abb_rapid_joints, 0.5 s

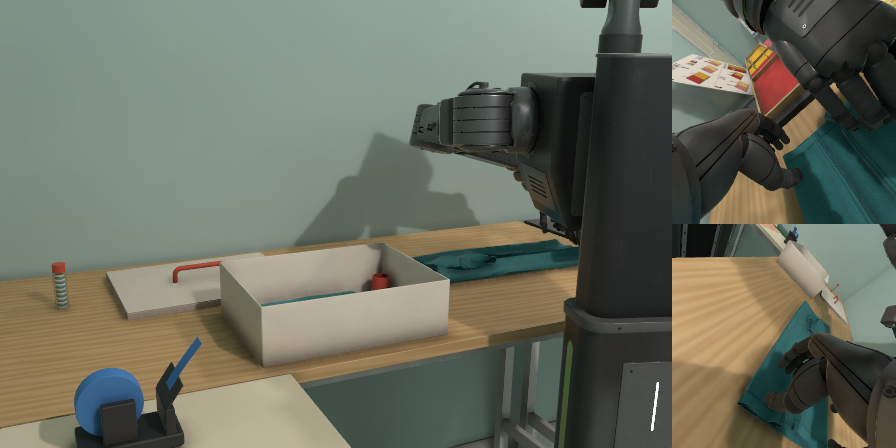R joints 90 52 -114 103 124 -51 -78, 429 -157 55, 0 0 -100, -31 95 0, 35, tips 13 16 104, 18 63 105, 3 64 106, -10 64 102, -23 65 92. L joints 82 7 -104 71 93 -37 -10, 537 -122 54, 0 0 -100, -31 95 0, 36, tips 13 -15 104, 18 -63 105, 4 -63 105, -10 -64 102, -23 -66 92. Torso joints 685. Base. Camera -1073 562 492, 96 -9 -25, -10 -100 0
T_ROB_R: MoveAbsJ [89.6,52.0,-113.9,102.5,123.7,-51.0,-77.6], vmax, fine, tool0;
T_ROB_R: g_MoveTo 35.3;
T_ROB_R: Set_thumb [12.8,15.6,104.1];
T_ROB_R: Set_index [17.6,63.4,105.2];
T_ROB_R: Set_middle [3.4,63.6,105.5];
T_ROB_R: Set_ring [-10.3,63.8,102.2];
T_ROB_R: Set_little [-22.9,65.2,92.0];
T_ROB_L: MoveAbsJ [81.9,6.6,-103.6,70.8,93.4,-36.8,-10.3], vmax, fine, tool0;
T_ROB_L: g_MoveTo 35.7;
T_ROB_L: Set_thumb [12.8,-15.1,104.2];
T_ROB_L: Set_index [17.8,-63.4,105.0];
T_ROB_L: Set_middle [3.6,-63.3,105.4];
T_ROB_L: Set_ring [-10.4,-63.8,102.4];
T_ROB_L: Set_little [-23.2,-65.8,91.9];
Set_torso [685.4];
Set_base [0.0,0.0,0.0];

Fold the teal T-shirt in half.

T_ROB_R: MoveAbsJ [85.6,50.6,-113.7,99.9,122.9,-49.0,-79.8], vmax, fine, tool0;
T_ROB_R: Set_thumb [12.9,15.4,104.1];
T_ROB_R: Set_index [17.6,63.0,105.1];
T_ROB_R: Set_little [-22.8,65.4,92.0];
T_ROB_L: MoveAbsJ [78.8,5.9,-104.2,68.7,91.9,-34.9,-11.5], vmax, fine, tool0;
T_ROB_L: g_MoveTo 35.3;
T_ROB_L: Set_thumb [12.9,-14.9,104.2];
T_ROB_L: Set_middle [3.7,-63.4,105.3];
T_ROB_L: Set_ring [-10.4,-63.9,102.3];
T_ROB_L: Set_little [-23.2,-65.9,91.9];
Set_base [0.2,0.0,0.0];
